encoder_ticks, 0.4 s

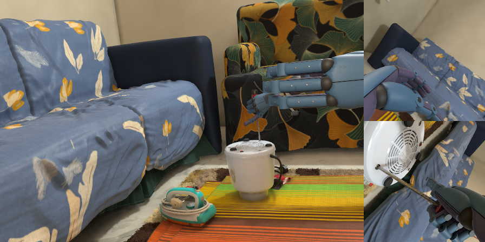R joints 34 59 -28 95 0 -9 -22, 809 -565 338, 83 -44 -33, 45 89 -6, 0, tips 60 116 88, 22 36 58, 5 35 51, -12 34 47. L joints -22 39 28 141 -9 -14 140, 498 431 575, 76 -64 -8, -64 -76 -6, 50, tips 15 -9 144, 23 -74 142, 6 -74 142, -11 -75 137. Torso joints 24. Camera 436 1004 638, 38 -91 -19, -92 -36 -12
2439,2719,1732,3134,2044,1944,1803,0,60,116,88,22,36,58,5,35,51,-12,34,47,1799,2491,2371,3648,1943,1888,3641,50,15,-9,144,23,-74,142,6,-74,142,-11,-75,137,24

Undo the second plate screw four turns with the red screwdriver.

2628,2785,1499,2998,1870,2363,1961,0,60,116,88,22,39,57,5,38,53,-12,36,45,1799,2492,2372,3649,1944,1887,3642,50,15,-9,144,23,-74,142,6,-74,142,-11,-75,137,23
